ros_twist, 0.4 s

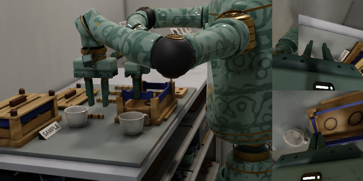R 389 46 118, 0 -1 -100, -17 -99 0, 5. L 451 337 180, -1 -1 -100, 98 -18 -1, 32. Base. Camera 165 1401 500, 16 -95 -26, -99 -15 -5

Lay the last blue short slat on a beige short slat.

right_twist: {linear: {x: 0.000, y: 0.001, z: -0.062}, angular: {x: 0.00, y: 0.00, z: 0.00}}
right_gripper: {position: 0.000}
left_twist: {linear: {x: 0.000, y: 0.000, z: 0.000}, angular: {x: 0.00, y: 0.00, z: 0.00}}
left_gripper: {position: 0.032}
cmd_vel: {linear: {x: 0.000, y: 0.000}, angular: {z: 0.000}}
